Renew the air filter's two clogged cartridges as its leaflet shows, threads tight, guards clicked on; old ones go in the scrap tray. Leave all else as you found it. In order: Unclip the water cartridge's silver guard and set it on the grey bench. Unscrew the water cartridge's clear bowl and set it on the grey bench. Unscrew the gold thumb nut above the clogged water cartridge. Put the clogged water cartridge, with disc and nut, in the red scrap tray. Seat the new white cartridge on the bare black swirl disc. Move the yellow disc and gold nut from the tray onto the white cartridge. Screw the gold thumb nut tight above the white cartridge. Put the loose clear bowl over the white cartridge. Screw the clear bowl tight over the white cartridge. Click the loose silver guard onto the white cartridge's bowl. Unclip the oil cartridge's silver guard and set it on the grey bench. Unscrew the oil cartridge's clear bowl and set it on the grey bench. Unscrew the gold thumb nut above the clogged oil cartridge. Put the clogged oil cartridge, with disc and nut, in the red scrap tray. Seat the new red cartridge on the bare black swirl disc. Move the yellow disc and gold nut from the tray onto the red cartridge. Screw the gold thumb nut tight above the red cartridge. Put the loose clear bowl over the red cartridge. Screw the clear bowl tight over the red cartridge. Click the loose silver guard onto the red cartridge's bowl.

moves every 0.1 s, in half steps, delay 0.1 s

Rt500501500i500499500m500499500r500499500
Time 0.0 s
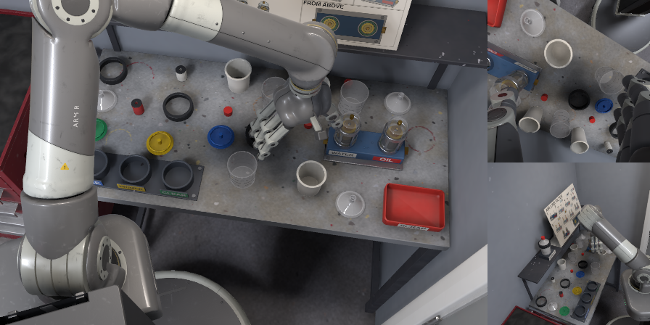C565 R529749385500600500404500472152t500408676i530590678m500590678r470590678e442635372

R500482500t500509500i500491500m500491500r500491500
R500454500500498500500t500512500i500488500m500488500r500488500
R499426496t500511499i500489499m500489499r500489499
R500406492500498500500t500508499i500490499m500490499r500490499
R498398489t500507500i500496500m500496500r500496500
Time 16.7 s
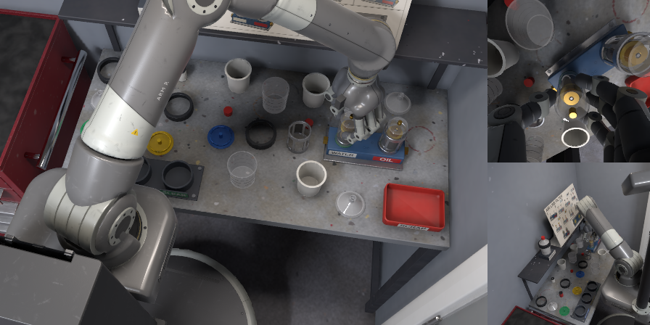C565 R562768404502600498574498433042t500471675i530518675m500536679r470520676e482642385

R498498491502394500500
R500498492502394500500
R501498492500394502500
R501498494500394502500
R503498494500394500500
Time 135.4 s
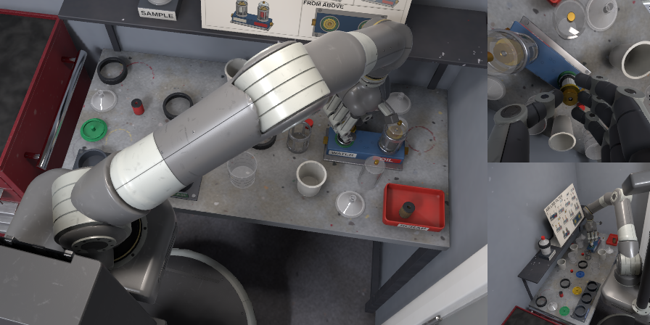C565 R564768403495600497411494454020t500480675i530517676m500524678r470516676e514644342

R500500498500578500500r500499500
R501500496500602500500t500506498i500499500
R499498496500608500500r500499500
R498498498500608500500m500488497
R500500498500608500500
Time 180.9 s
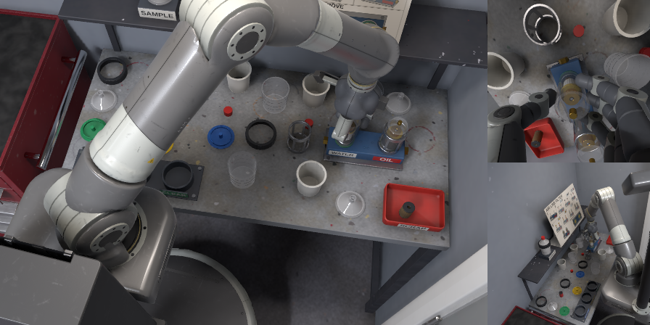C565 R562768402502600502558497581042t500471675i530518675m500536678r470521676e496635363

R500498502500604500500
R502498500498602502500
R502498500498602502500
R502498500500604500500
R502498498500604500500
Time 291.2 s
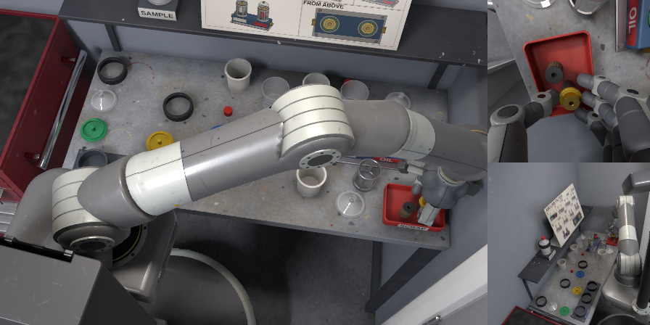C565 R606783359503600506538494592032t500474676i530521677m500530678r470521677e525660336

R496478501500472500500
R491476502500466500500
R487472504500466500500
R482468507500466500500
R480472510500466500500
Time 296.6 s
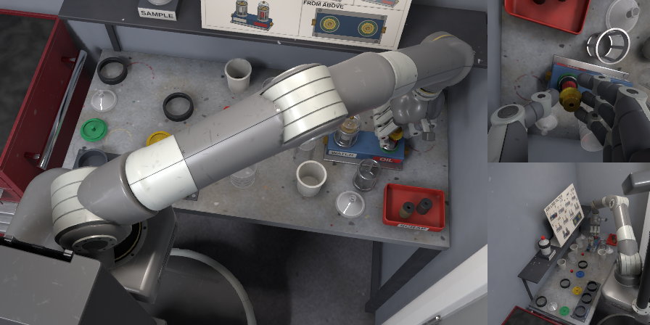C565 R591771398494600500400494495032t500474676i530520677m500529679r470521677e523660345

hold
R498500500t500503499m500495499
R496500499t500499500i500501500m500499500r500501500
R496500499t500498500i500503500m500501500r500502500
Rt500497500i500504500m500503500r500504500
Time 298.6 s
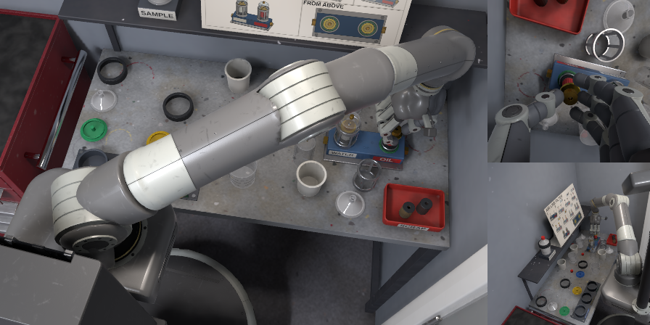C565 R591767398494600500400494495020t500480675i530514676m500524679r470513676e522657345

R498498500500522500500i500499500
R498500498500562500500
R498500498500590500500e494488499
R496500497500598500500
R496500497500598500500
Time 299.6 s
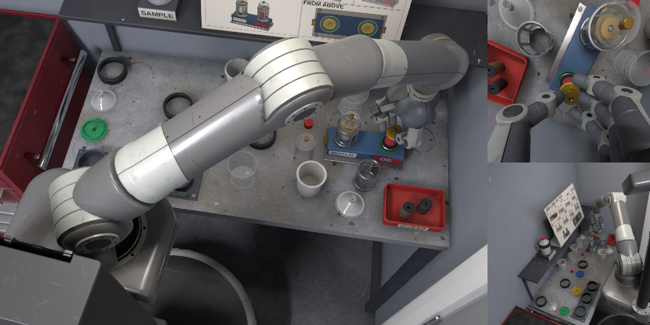C565 R590767398499600506483494598019t500481675i530513676m500524679r470512676e517650349

R498500500500600500500
R498500500498602500500
R500500500498602500500
R500500500498602500500
R500500500500604500500
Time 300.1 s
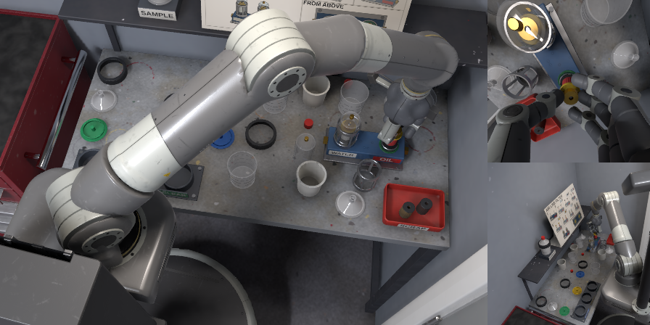C565 R589767398504600504572494569019t500481675i530512676m500524679r470511676e511647357

R500500500500604500500
R500500498498604500500
R502502498498604500500
R502502498498604500500
R500500498498604500500
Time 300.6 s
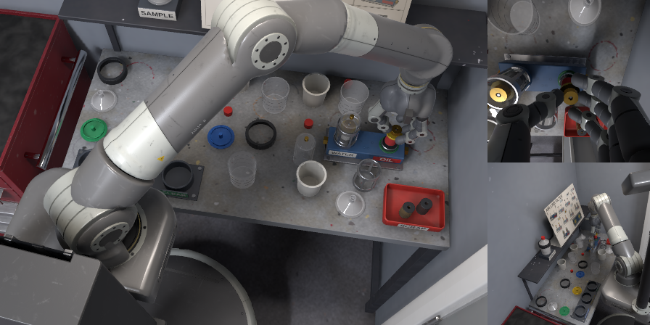C565 R589767399506600499597494477019t500481675i530512676m500524679r470511676e505649369

R501500496500604500500
R501502496500604500500
R501502496498604502500
R501502496498604502500
R501502496500604500500
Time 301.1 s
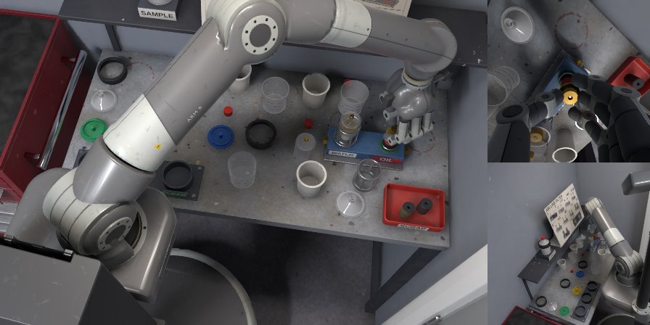C565 R590767399502600494533494406019t500480676i530512676m500523679r470511676e502656379

R501500496500604500500
R501502496500604502500
R501502496500604502500
R499502496500604500500e504522511
R499502496500604500500
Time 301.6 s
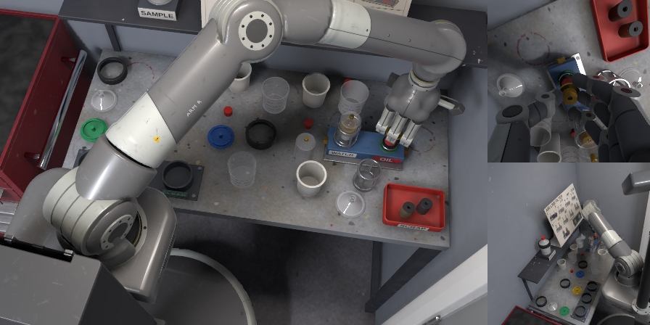C565 R591767399496600496439495421019t500480676i530512676m500523679r470511676e501664385

R499500496500604502500
R499500496500604502500
R499502496500598500500
R498500498500574500500
R498500498500550500500
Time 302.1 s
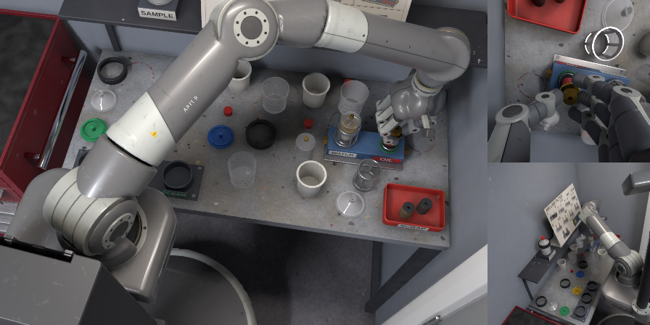C565 R591767398494600501400494505019t500480676i530512676m500523679r470511676e500669389

R500502498500540500500
R498500498500538500500e495516513
R498502498500538502500t500509497m500489497e487542526
R498502500500528500500t500504499m500495499e486552532
R498500502t500499500m500499500
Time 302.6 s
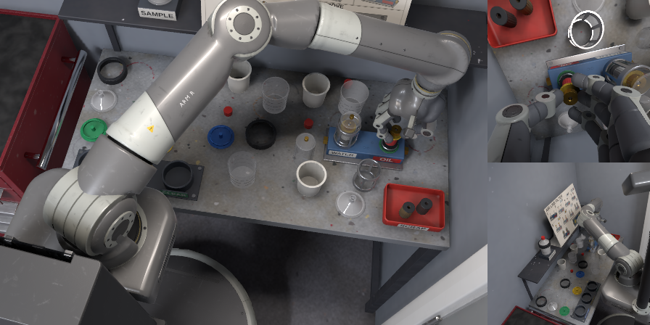C565 R590767398495600503409494542019t500480676i530512676m500523679r470511676e498675393

Rt500498500i500502500m500501500r500502500e494514509
Rt500497500i500504500m500503500r500504500
Rt500497499i500505500m500504499r500505500
Rt500492500i500510501m500507499r500512501
Ri500510501m500503499r500512501
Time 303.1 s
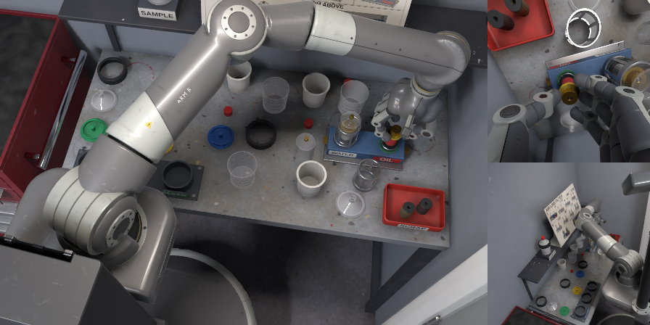C565 R590767398495600503410494544027t500476676i530516676m500527679r470515676e497679396

Rt500495500i500508501m500500499r500510501
Ri500505501
Rm500498500
hold
R500500500500472500500
R500500502500428500500
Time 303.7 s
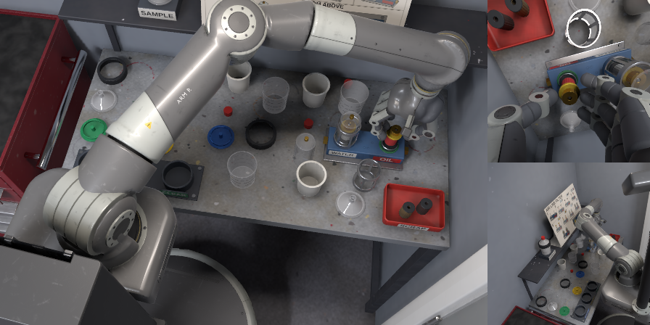C565 R590767398495600503410494544034t500471676i530526678m500528678r470526678e497679396

R500498502500402500500i500501500
R500498502500394500500
R498500502498392500500
R500498502500394500500
R500498502500394500500
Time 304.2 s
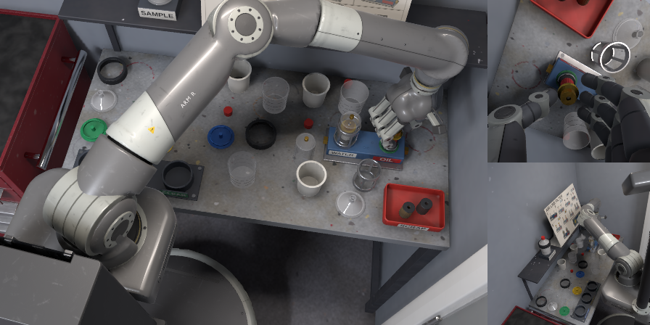C565 R590767398495600498409494459033t500470676i530527678m500527678r470526678e499673392

R498500502500394500500
R498500502500394500500
R498498500500394500500
R498498500500394500500
R498498500500394500500
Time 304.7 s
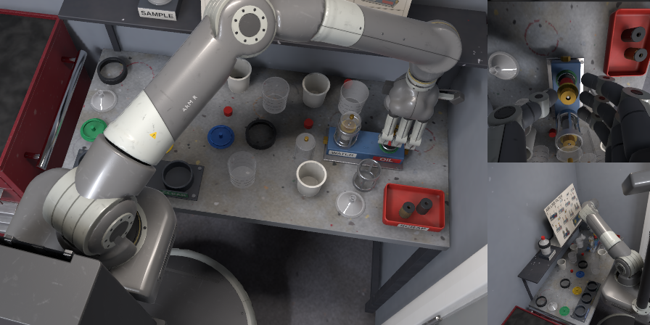C565 R590767398499600494488494401033t500470676i530527678m500527678r470526678e499664388

R498500500500394500500
R498500500500394500500
R498500498500396500500
R498498500500394500500
R498498498500394500500
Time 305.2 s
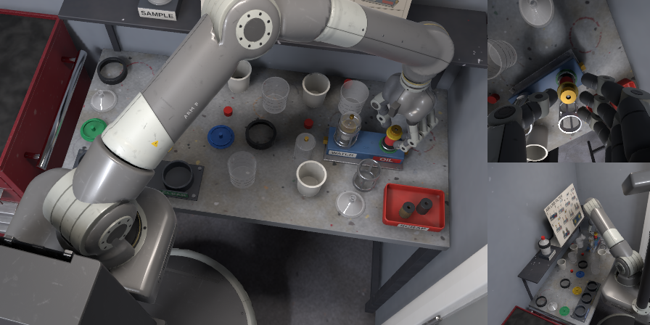C565 R590767398504600496579494439033t500470676i530527678m500527678r470526678e500655381

R498500498500394500500
R500500498500394500500
R500498498500394502500
R500500498500394502500
R500500498502394500500
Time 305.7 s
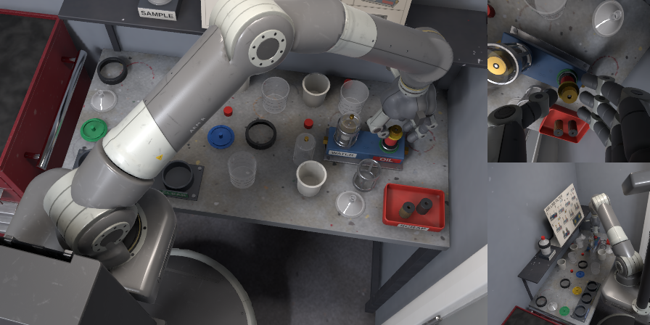C565 R589767398506600501593494536033t500470676i530527678m500527678r470526678e505648369

R500500498502396500500
R500500498500398500500
R502500498500400500500
R502500500500400502500
R502500500500398500500
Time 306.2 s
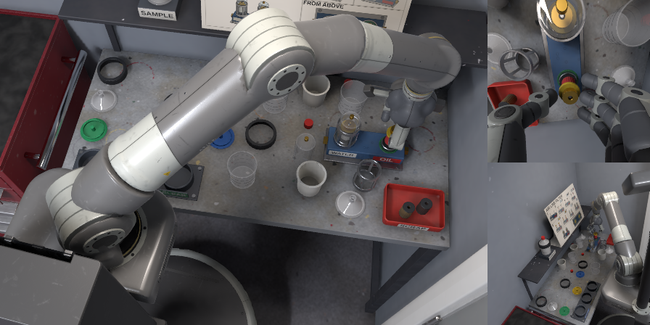C565 R589767398502600506520494598033t500470676i530527678m500527678r470526678e511648358

R502500500500398500500
R502498500500400500500
R502500500500400500500
R502502500500400500500
R500500502500400500500
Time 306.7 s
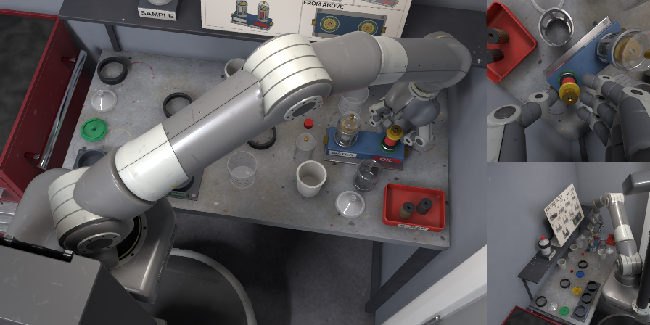C565 R590767398496600504430494571033t500470676i530527678m500527678r470526678e517652351

R500500502500404500500t500505500i500495500m500495500r500496500
R500500502500428500500t500512500i500488500m500488500r500489500e515516485
R500500502500454500500e514514478
R500500500500464500500t500502499i500500499m500499499r500501500e514514478
R500500500500466500500t500502498i500503499m500498498r500503499e512512480
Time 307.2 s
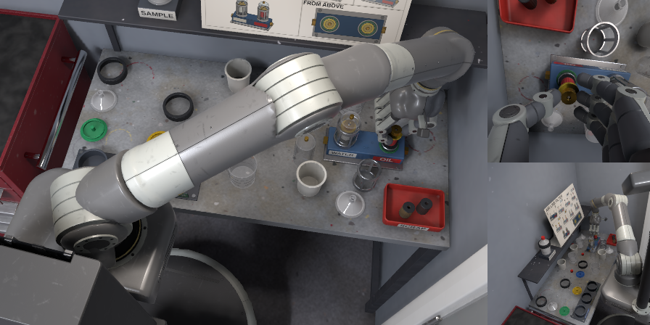C565 R590767398494600501400494503021t500477676i530518678m500521679r470518678e521656346

R498502500500466502500t500506496i500501499m500496497r500501499e515518474
R500500502500468500500t500507497m500495498e521526463
R502500500500482500500t500509497i500496499m500494498r500496499e516522468
R502498500t500508498
Rm500493498
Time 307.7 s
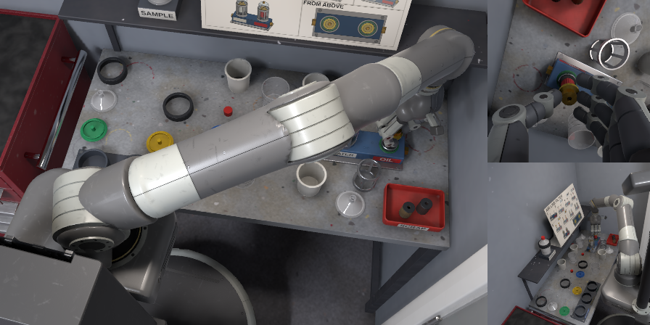C565 R590767398494600499403494475020t500478675i530519677m500522678r470519677e525662339

Rm500491498
Ri500499500r500499500
hold
Rt500507498i500499500m500490497r500499500
R498500500500502500500i500499500r500499500
R498500500500530500500
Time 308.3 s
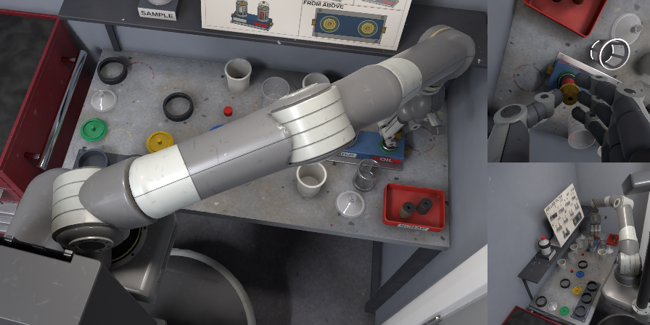C565 R591767398494600499403494475020t500479675i530516676m500523678r470516676e525662339

R498500498500570500500
R498500498500594500500e485476514
R498500498500602500500e473462538
R498500498500604500500e466460551
R498498498500602498500
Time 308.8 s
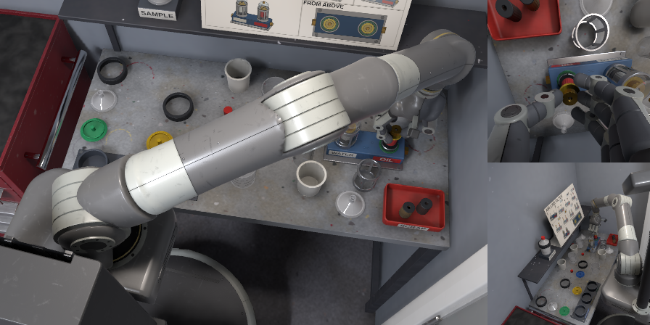C565 R590767398494600503408494539020t500479675i530515676m500523678r470516676e522657343

R499498496500602500500
R499500496500602500500
R498500498498602500500
R498498500498602500500i500499500m500488497r500499500
R498500500500602500500
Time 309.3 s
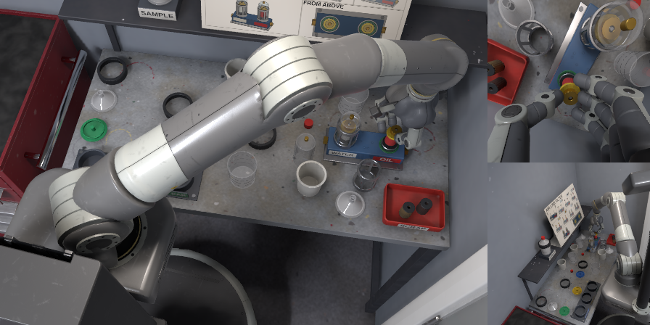C565 R590767398499600506482494598020t500480675i530515676m500523679r470516676e516650350

R498500498500600500500
R498500500500600500500t500507498r500499500
R498500500498602500500m500487496
R498500500498602500500
R500500500500604500500i500499500
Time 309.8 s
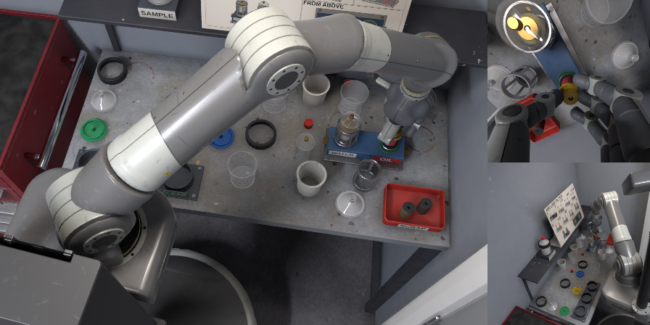C565 R589767398504600504572494570020t500480675i530515676m500523679r470514676e509647360

R500500498500606500500
R500500498498606500500
R500500500498606502500
R500500498500606502500
R500500498500608500500
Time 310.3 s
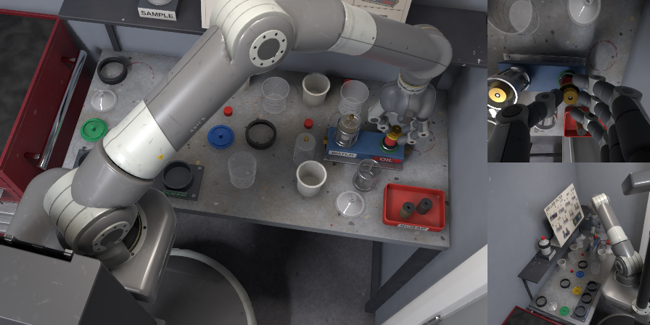C565 R589767399506600499597494476020t500480676i530514676m500523679r470514676e504650372

R500500498498608500500
R500502498498606500500
R500502498500606502500
R500500498500606502500
R500502498498606500500
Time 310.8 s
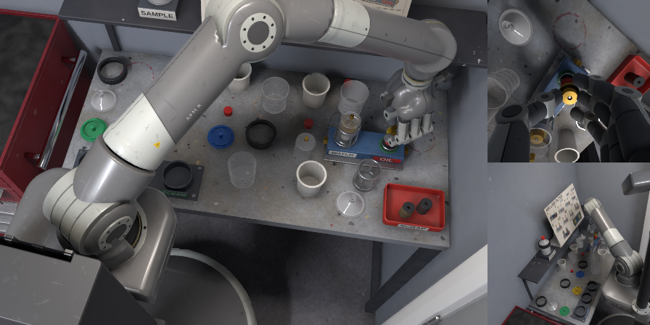C565 R590767399502600495530495405020t500479676i530514676m500522679r470514676e501657381

R501502496498606500500t500509496r500499500
R501500496500608500500
R501502496500608502500
R501500496500606502500
R500500498500606500500
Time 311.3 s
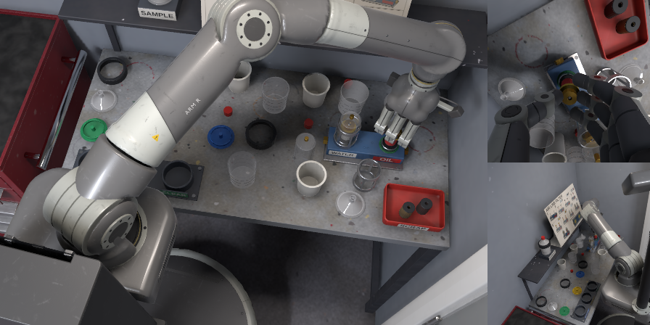C565 R590767399496600496433494426019t500479675i530514676m500522679r470513676e501666387

R499500496500606500500
R499500496500600500500
R500500498500578500500
R500500498500552500500
R500500498500540500500
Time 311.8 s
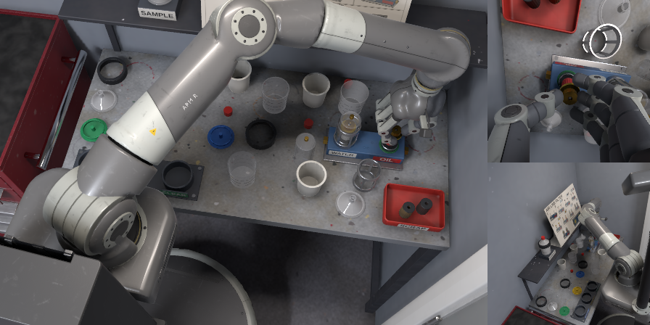C565 R590767398494600501401494509019t500480675i530514676m500523679r470513676e500672391

R500500498500538500500
R498500498500540500500t500507498e488526518
R498500500500528500500t500504499m500494498e485540526
R498500502t500499500m500501500
R498500502500502500500t500499500i500502500m500502500r500502500e494514509
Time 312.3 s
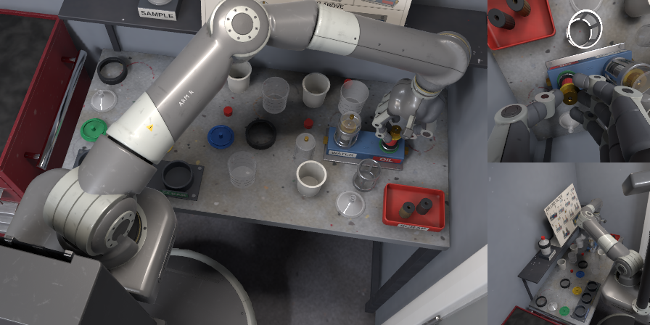C565 R590767398495600503410494543020t500480675i530514676m500523679r470513676e497678395

R498500500t500498500i500503500m500503500r500503500
Rt500497500i500505500m500504500r500505500
Rt500493500i500509501m500504500r500509501
Rt500492500i500509502m500502500r500509502
Rt500495500i500507501m500500499r500508501
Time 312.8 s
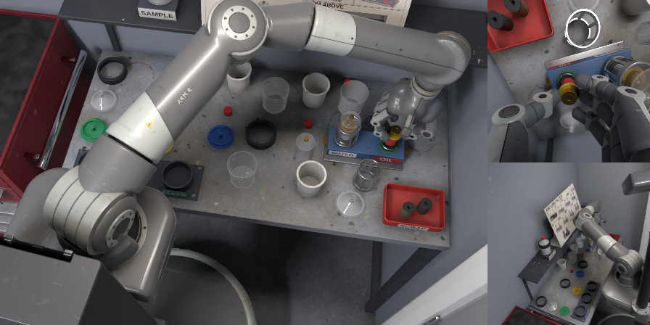C565 R590767398495600503410494544029t500475676i530519676m500527679r470518676e497679396

Rt500498500i500504501r500505501
Ri500503500
hold
R500500500500472500500i500501500
R500500502500428500500
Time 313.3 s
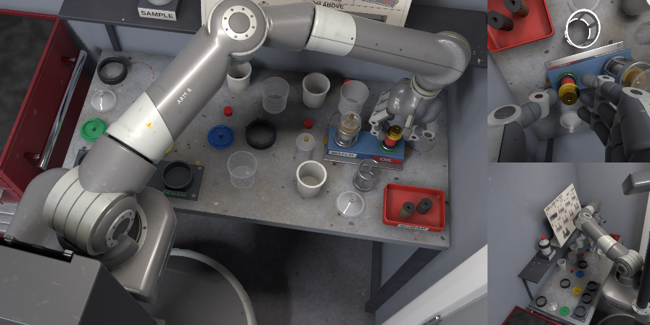C565 R590767398495600503410494544033t500470676i530526678m500527678r470526678e497679396

R500498502500400500500
R500498502500394500500
R500500502500394500500
R500500502500394500500
R498500502500394500500
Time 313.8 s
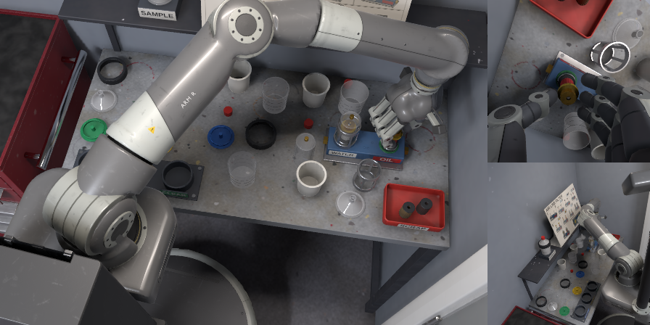C565 R590767398494600498409494459033t500470676i530527678m500527678r470526678e499673392

R498498502500394500500
R498498502500394500500
R498500500500394500500
R498500500500394500500
R498498500500394500500
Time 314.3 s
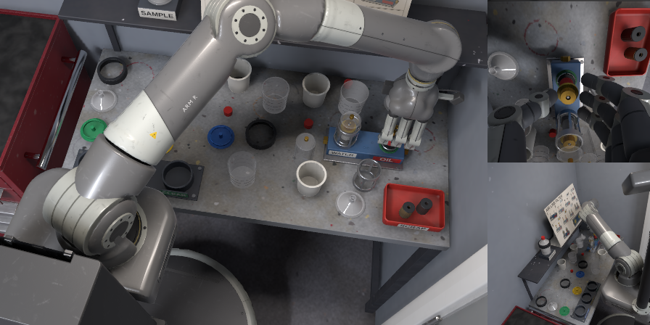C565 R590768398499600494488494401033t500470676i530527678m500527678r470526678e499665388

R498498500500394500500
R498498500502394500500
R498500500502394500500
R498500498500394500500
R498500498500394500500
